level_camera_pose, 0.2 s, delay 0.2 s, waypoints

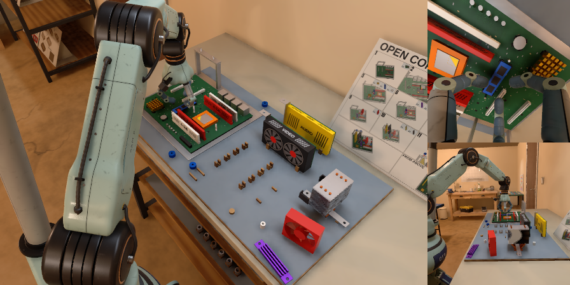R -127 678 854, 2 100 -2, -62 3 78, 41, tips 0 -28 132, 24 14 133, -26 16 133. Base. Camera 726, -3 71 70, 100 4 0
R468670464502600498438503578041t500500500i500500500m500500500 B500500500

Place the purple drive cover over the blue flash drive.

R476663446502600499475502597040m502499499
